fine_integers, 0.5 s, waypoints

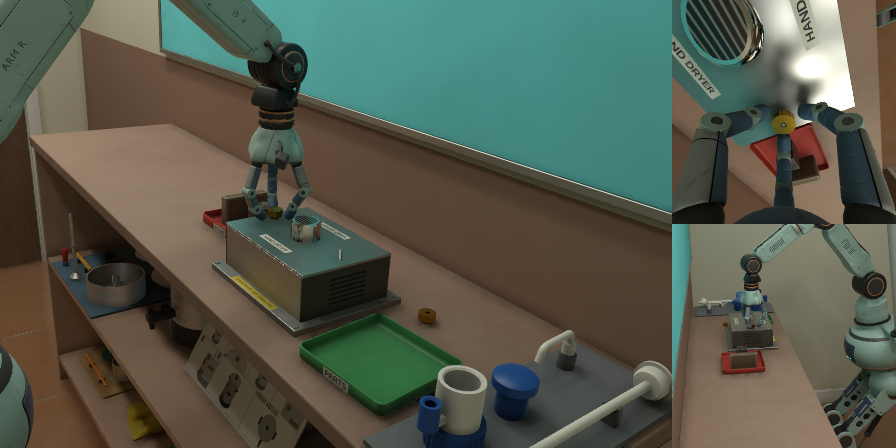R 495 82 107, 1 0 -100, -58 82 -1, 38, tips 0 -27 146, 23 13 147, -23 13 147. Base. Camera -60 -831 502, 56 74 -36, 81 -58 6
49516,8197,10730,-9451,29867,-42,3750,0,-2669,14639,2303,1329,14654,-2337,1346,14677,0,0,0

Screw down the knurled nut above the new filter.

49526,8217,10724,-19721,24381,-116,2354,0,-1988,14639,1672,909,14662,-1537,872,14690,-5,-13,-1
